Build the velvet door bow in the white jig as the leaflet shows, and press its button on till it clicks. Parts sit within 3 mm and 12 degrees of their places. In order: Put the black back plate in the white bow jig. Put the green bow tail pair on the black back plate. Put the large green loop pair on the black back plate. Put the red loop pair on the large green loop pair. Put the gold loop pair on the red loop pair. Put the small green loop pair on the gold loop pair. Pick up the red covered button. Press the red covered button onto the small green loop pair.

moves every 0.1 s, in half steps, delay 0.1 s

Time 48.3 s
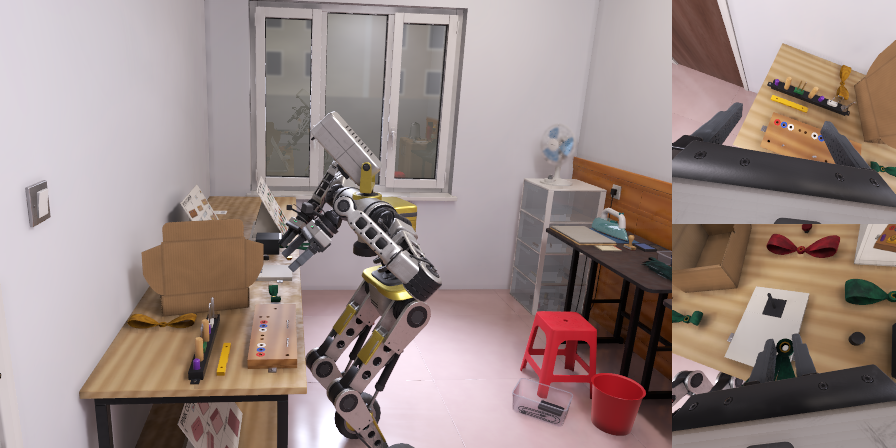C516 R447678799439569462448500585024e518578825 L471628601429568482475500597110e562634587

R454506463500506498500
R453506461
R453506459500504500500
R451506459
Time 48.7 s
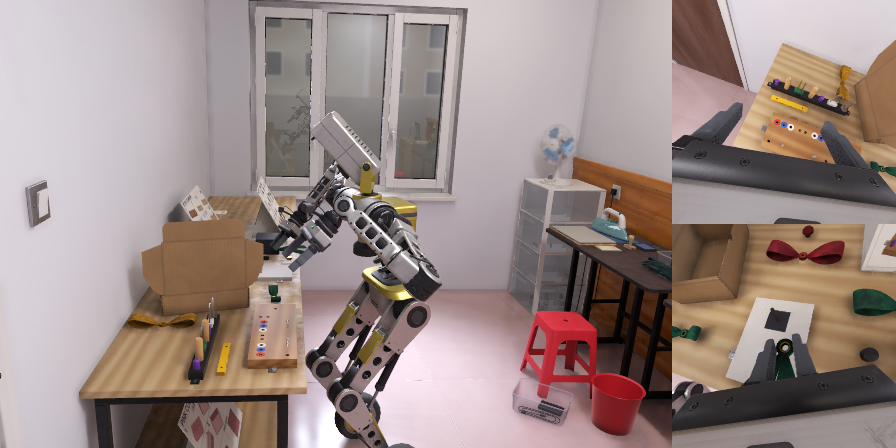C516 R438679792438570464450501587024e516588830 L471628601429568482475500597110e562634587

R451508461502504500500
R454508463502504500500e470572517
R458508466e463554512
R465512473500502500500e465544508
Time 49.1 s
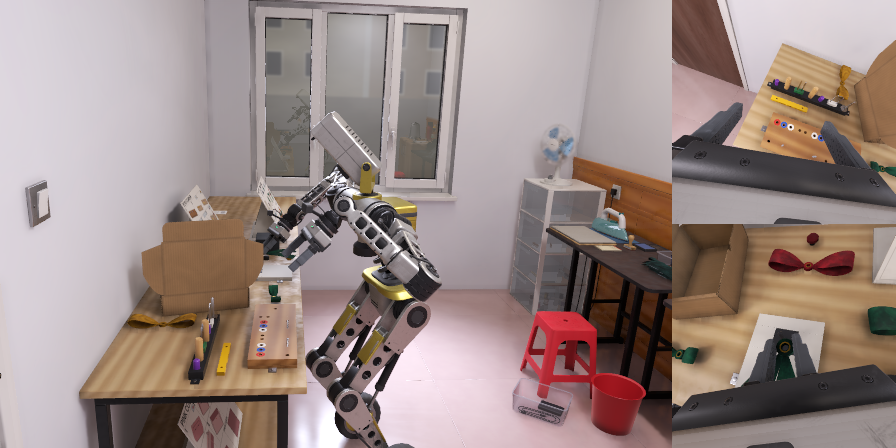C516 R427681783437570466453500588024e513605835 L471628601429568482475500597110e562634587

R476514479500504500500e468532503
R486514486e480522503
R493508495e492512501
Re498502500
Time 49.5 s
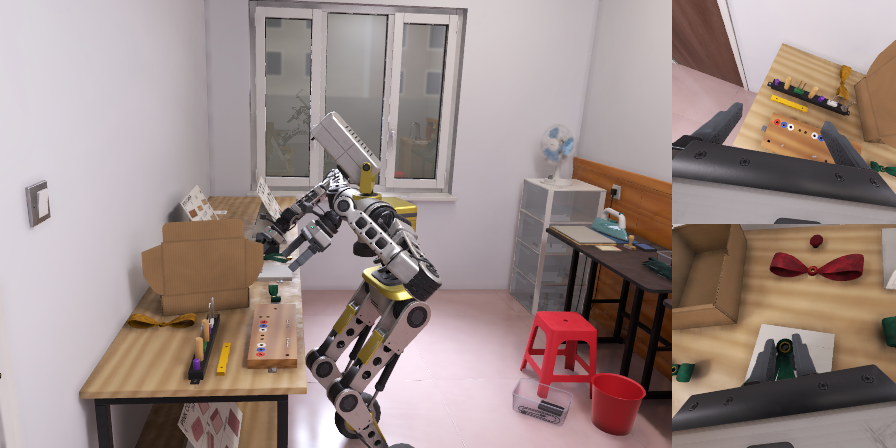C516 R421684778437570468454500589024e506613836 L471628601429568482475500597110e562634587

hold
hold
hold
R500500500500500502500
R500504498
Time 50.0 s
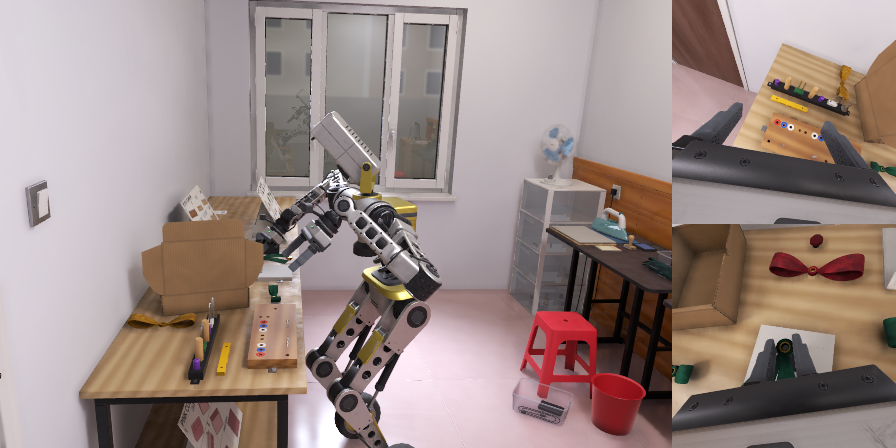C516 R421684778436570468454500589024e506613836 L471628601429568481475500597110e562634587

R500508498
R500510500
R500512500
R502514502
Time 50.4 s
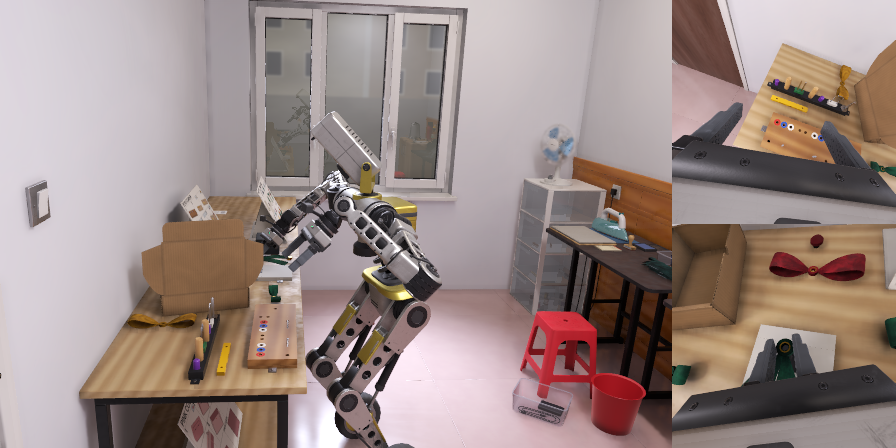C516 R421685778436569467454499589024e506614836 L471628601429568482475500597110e562634587

R500500500
hold
hold
hold
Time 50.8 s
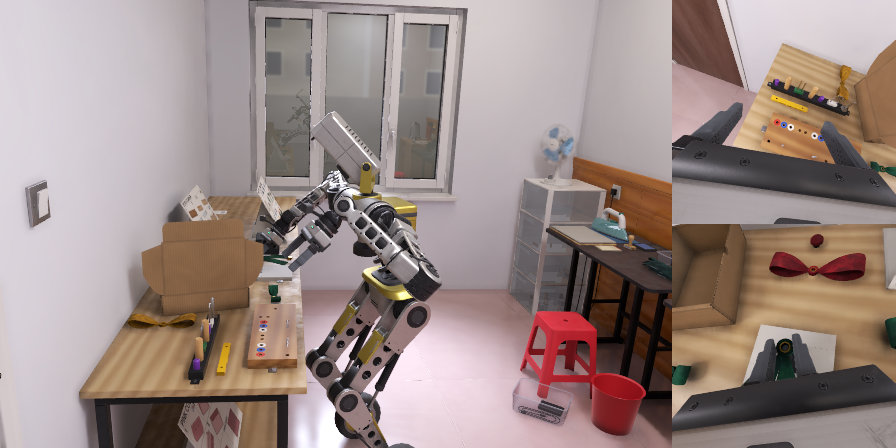C516 R421685777436570468454500589024e505614836 L471628601429568482475500597110e562634587

hold
hold
R502496502
R502492502
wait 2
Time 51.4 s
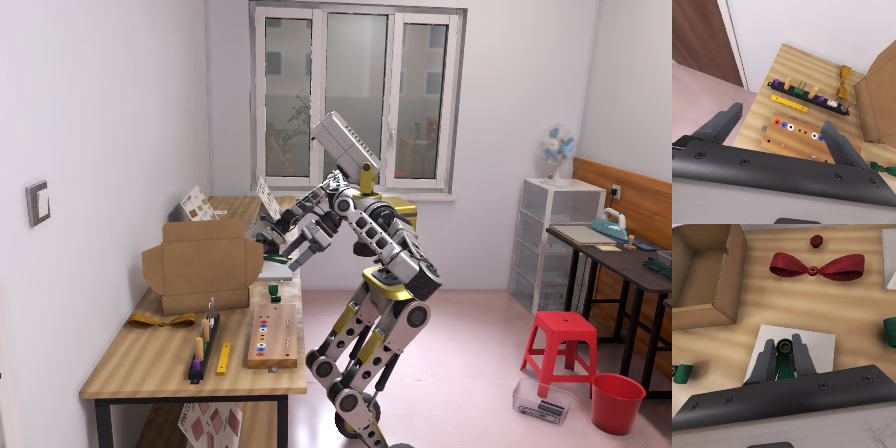C516 R421684778436570468454500589024e506614836 L471628601429568482475500597110e562634587

hold
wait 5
R502500502498498500500
R505504503498496500500
R502508502
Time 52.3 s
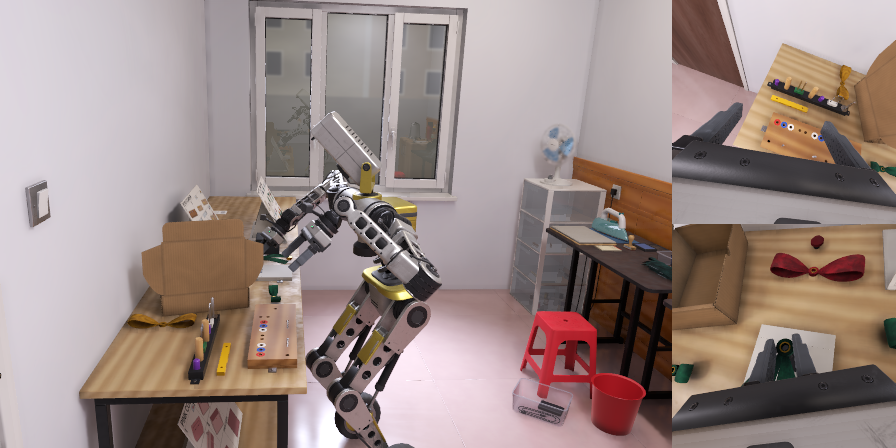C516 R421685778436569466454500589024e506613836 L471628601429568482475500597110e562634587

R500510500
R500512500
R500512500
R500512500
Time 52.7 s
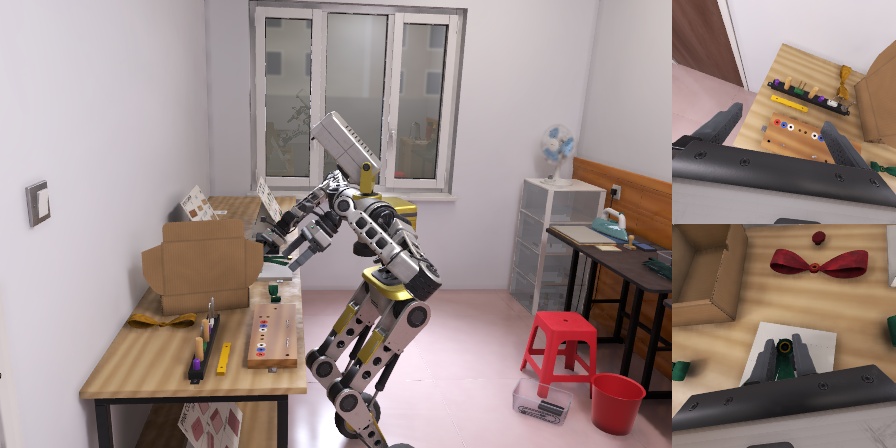C516 R422687778437569466453500588024e506614836 L471628601429568482475500597110e562634587

R500510500
R500510500
R500512500
R500512500
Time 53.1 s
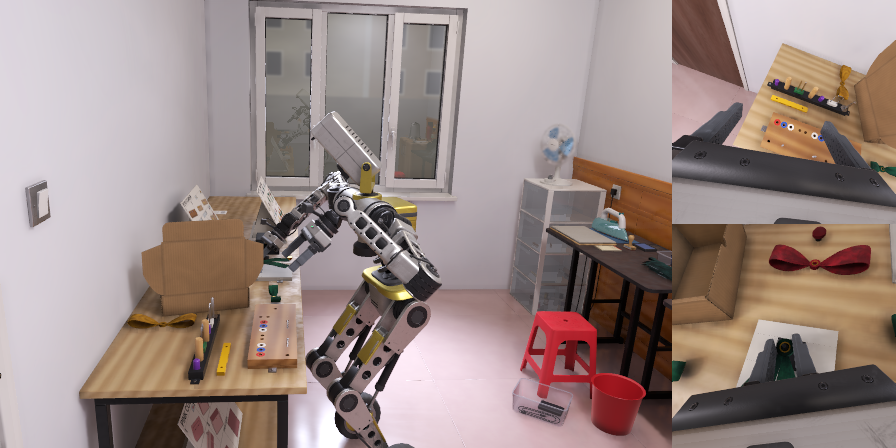C516 R422689778436569466453500588024e505615836 L471628601429568482475500597110e562634587

R502510500
R500510500
R500512500
R500512500
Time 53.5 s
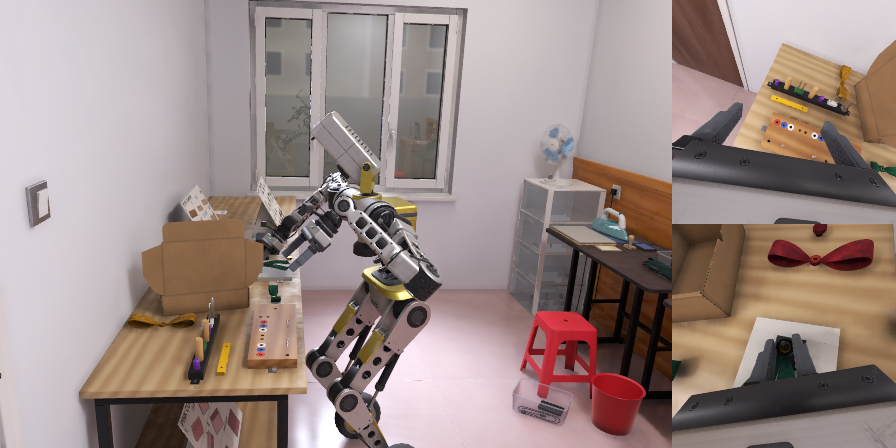C516 R422692778437569466453500588024e505617836 L471628601429568482475500597110e562634587

R500512500
R500510500
R500510500
R500512500
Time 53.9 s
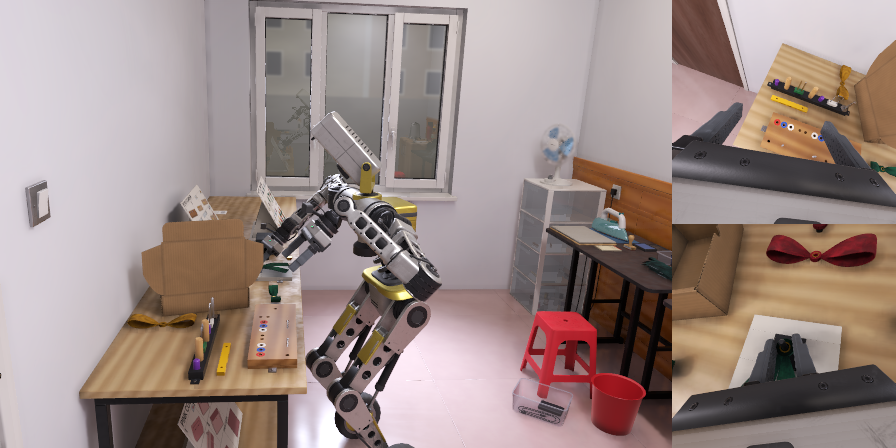C516 R422694778436569466453500588024e504619836 L471628601429568482475500597110e562634587

R500512500
R500512500
R500510500
R500508500
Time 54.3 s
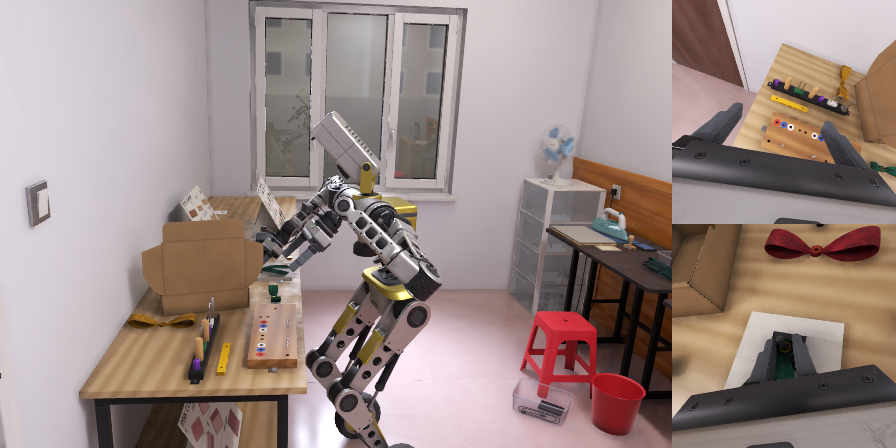C516 R422697778436569466453500588024e503621836 L471628601429568482475500597110e562634587

R500506500
R500502500
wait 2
R500500500
R500498500
R500498500500496500500
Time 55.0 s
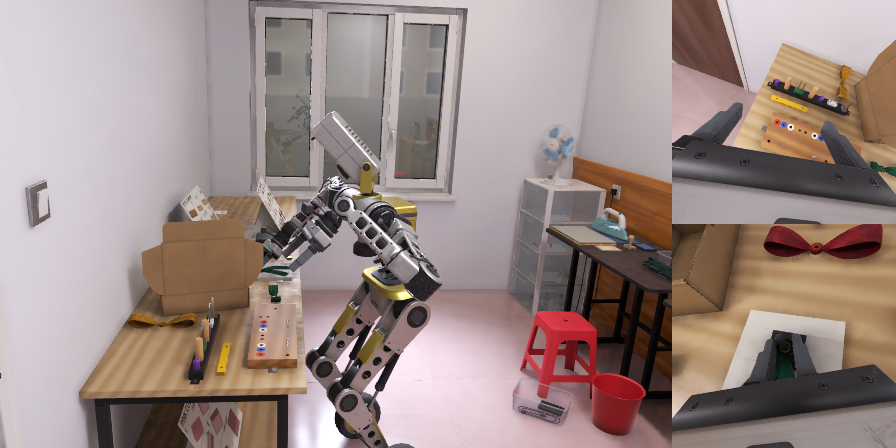C516 R422698778437569466453500588024e503621836 L471628601429568482475500597110e562634587

R500500500500492500500
R500502500500494500500
hold
hold
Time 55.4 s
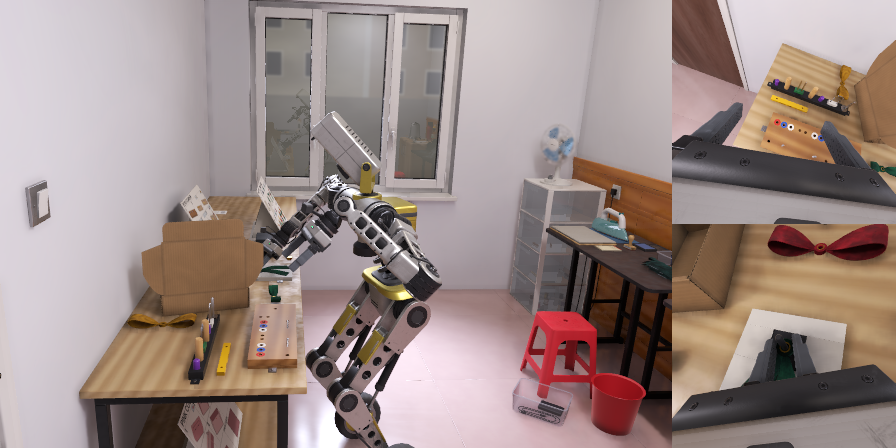C516 R422698778438569463449500586024e502620836 L471628601429568482475500597110e562634587

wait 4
R500500500500500500510
R500500500500500500508
hold
hold
R500488500
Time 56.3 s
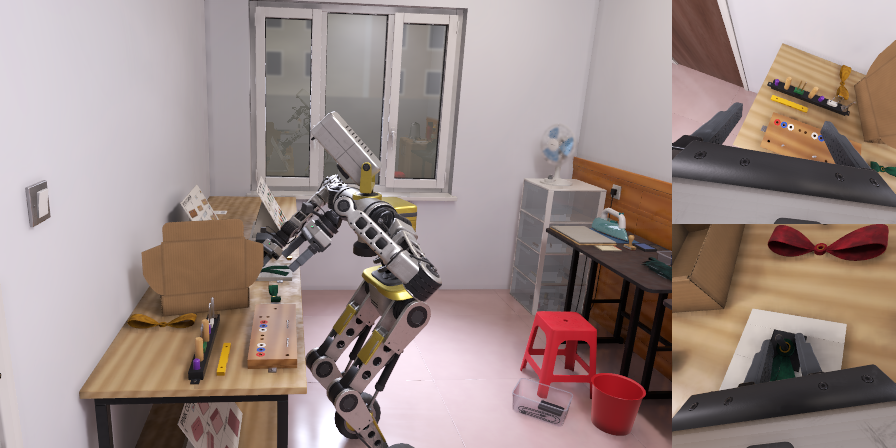C516 R422698778438569463449500586032e502620836 L471628601429568482475500597110e562634587

R500466500
R498442500500504498500
R494426499500512498500
R486424502500522500500
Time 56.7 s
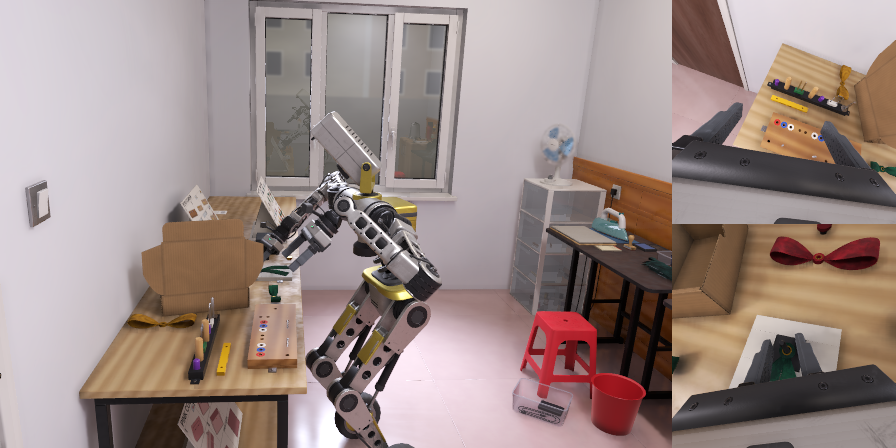C516 R421691778438570464451501587032e504615836 L471628601429568481475500597110e562634587

R481434507498530500500
R478448514498536498500
R477458520500538498500
R477466522500536500500
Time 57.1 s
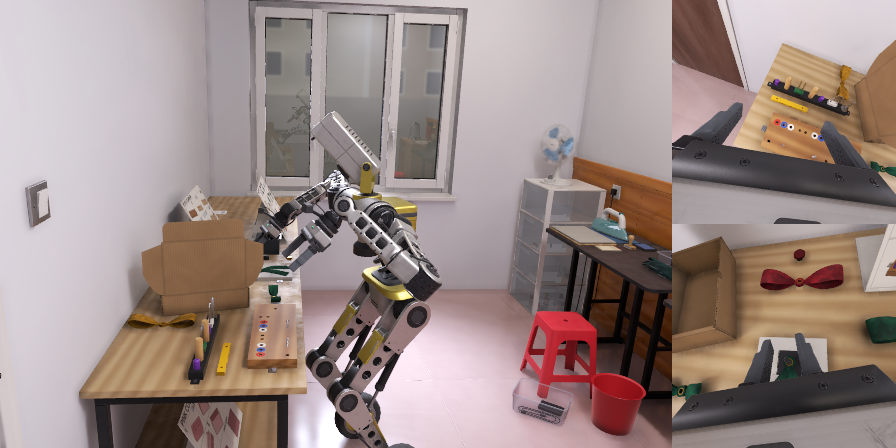C516 R418676780432570478470502596032e507615836 L471628601429568481475500597110e562634587

R478474526498536500500
R478480530498536498500
R479486532500536498500
R479490532500536500500
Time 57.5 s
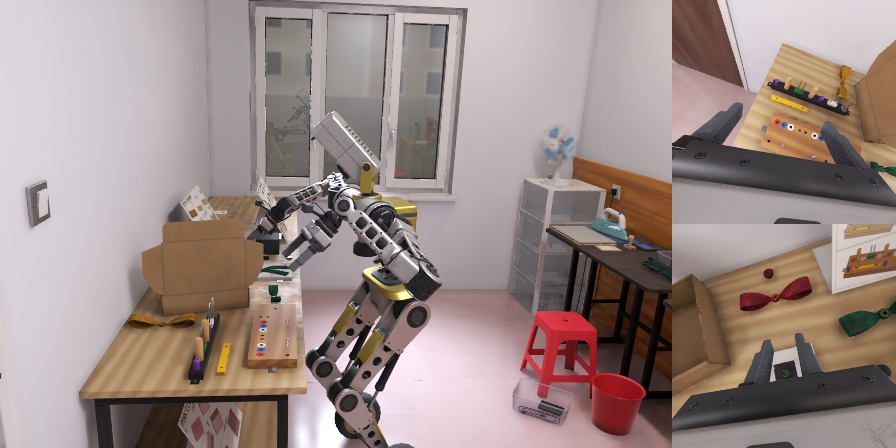C516 R413670785429571497498503600032e503617836 L471628601429568481475500597110e562634587

R479492534500538500500
R480494538500538498500
R482498537500536498500
R482502539500536498500
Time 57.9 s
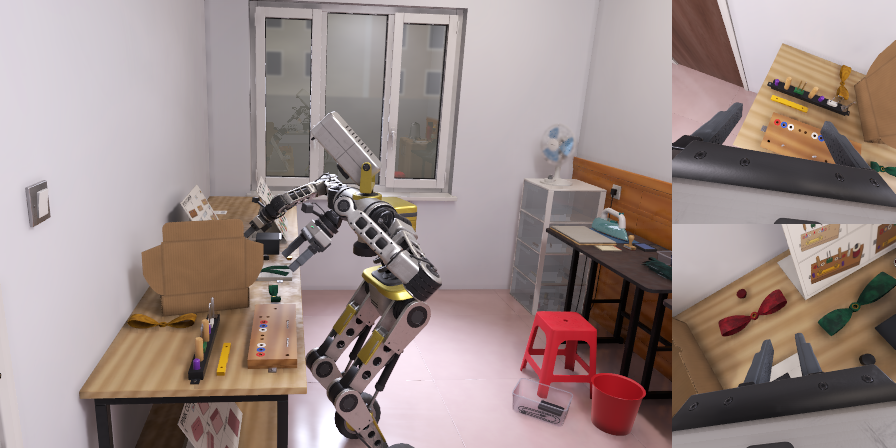C516 R408668793432571516526503596032e495618835 L471628601429568481475500597110e562634587

R482502539500536498500
R482504539500536498500
R482508539500536500500
R484510539500538498500
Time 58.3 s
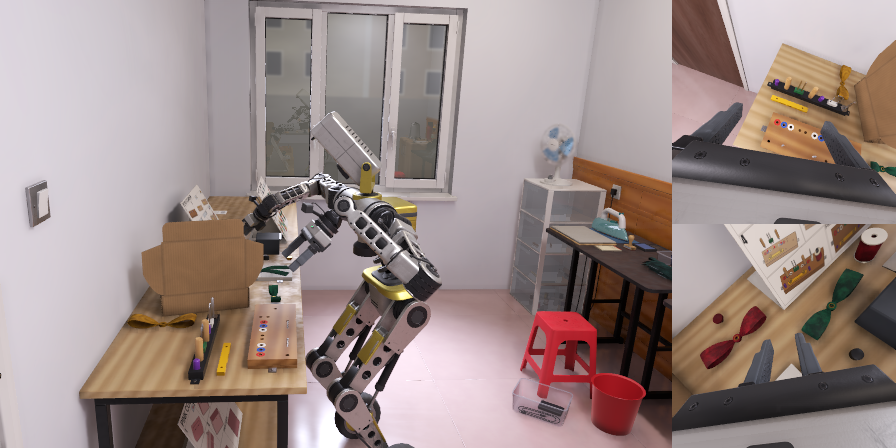C516 R404669802440572534552503585032e487618833 L471628601429568481475500597110e562634587

R484510541500538498500
R484512541500536498500
R486514541500536498500
R488514538500536498500
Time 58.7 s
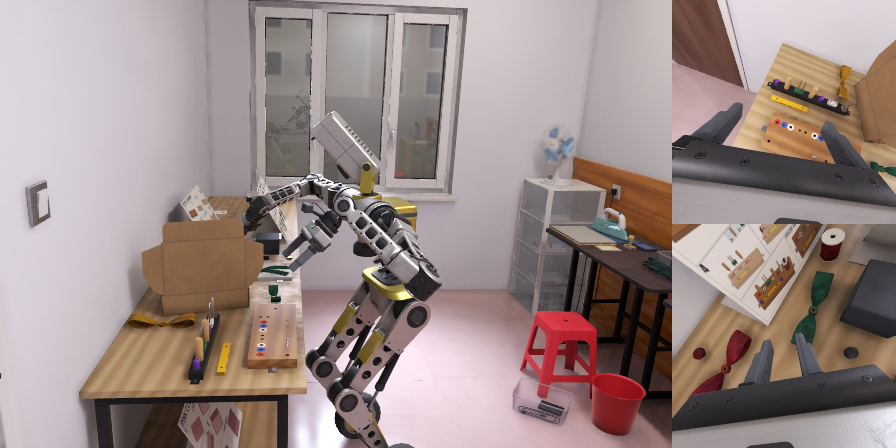C516 R400671811453573549574503567032e479617831 L471628601429568482475500597110e562634587

R488516538500536500500
R488518538498536500500
R488518536498536498500
R489518534500536498500
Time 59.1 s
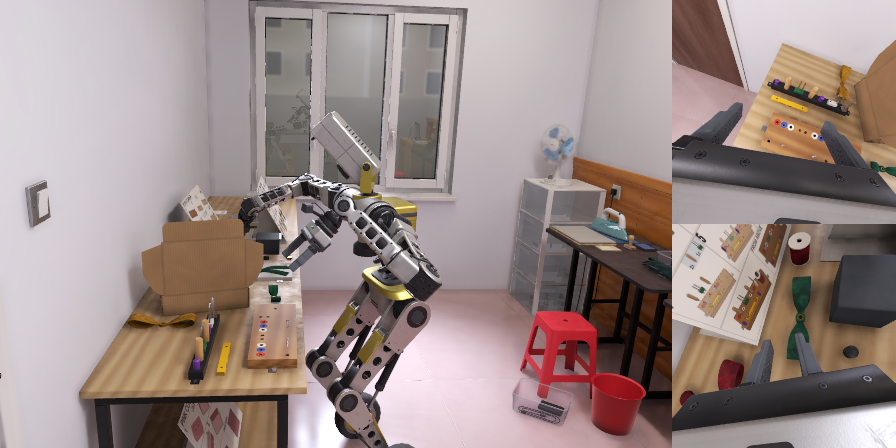C516 R398675820469574560590503544032e472618827 L471628601429568482475500597110e562634587

R489518534500536498500
R491520534500536498500
R493522532500536500500
R495522529500536500500e466500475
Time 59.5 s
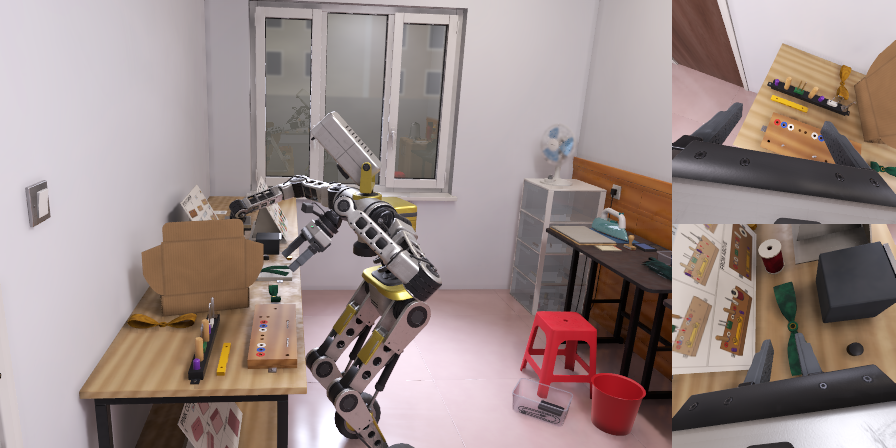C516 R395679827488575565599501517032e464619822 L471628601429568482475500597110e562634587

R496522527498534498500
R496520523498530498500
R499522518500526500500
R498520514500522500500
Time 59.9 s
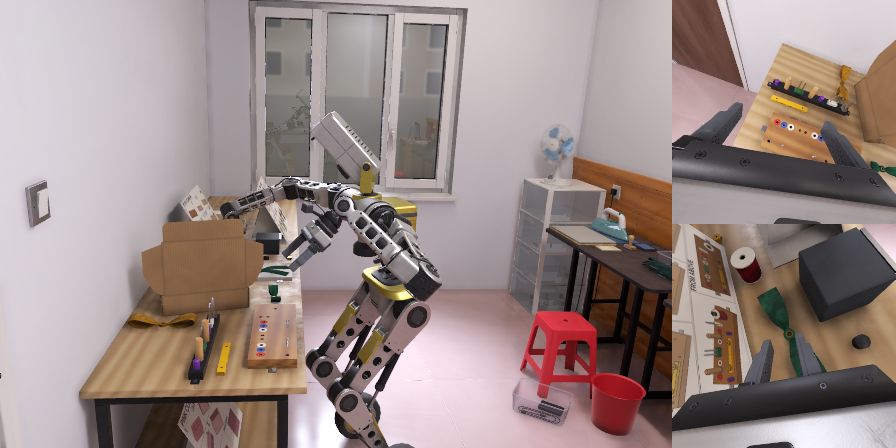C516 R394684834506575565600500491032e457620816 L471628601429568482475500597110e562634587

R500520510500520500500
R501518508500516500500
R503516508500512500500
R503510504498508500500
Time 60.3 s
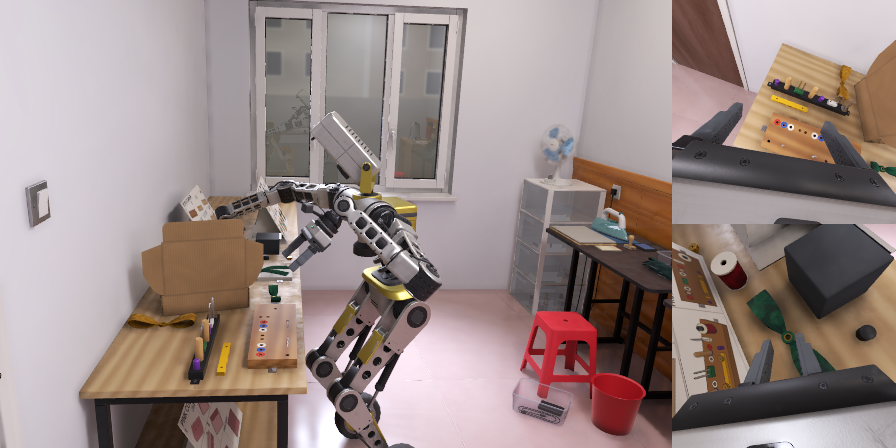C516 R394689836516575564597500475032e452622811 L471628601429568482475500597110e562634587

R500504502
R500502500500500500500
R500500500
hold
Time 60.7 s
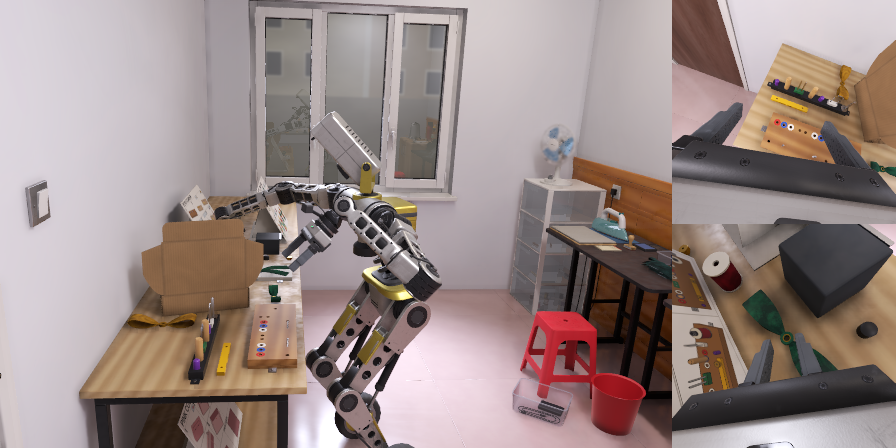C516 R395690837519576562596500472032e451623810 L471628601429568481475500597110e562634587

hold
R504514510500500500519
R505528519
R507534521
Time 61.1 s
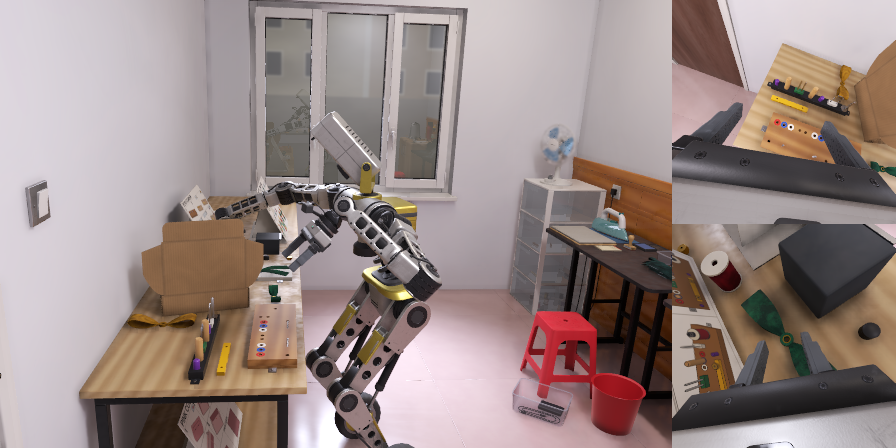C516 R395692838519576563596500472051e451623810 L471628601429568482475500597110e562634587

R507534519
R505530517
R504528512
R503524506
